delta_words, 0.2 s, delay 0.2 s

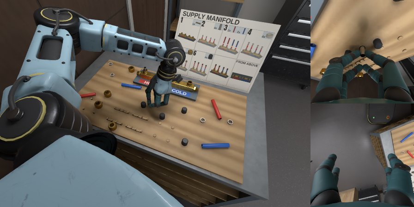R 504 201 -11, 0 100 0, -72 0 69, 112, tips 19 -66 131, 19 66 131, -19 66 131, -19 -66 131. L -5 487 371, -27 95 -15, 47 0 -88, 7, tips 19 12 131, 19 -11 131, -19 -6 129, -19 8 129. Base. Head 44 53. Camera 561, 0 80 60, 100 0 0

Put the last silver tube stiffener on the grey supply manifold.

R right 1 tipaway 0t500500500i500500500m500500500r500500500 L right 88 up 49 away 65 tipaway 0 close 7t500496499i500506498m500502499r500499500 B500500500
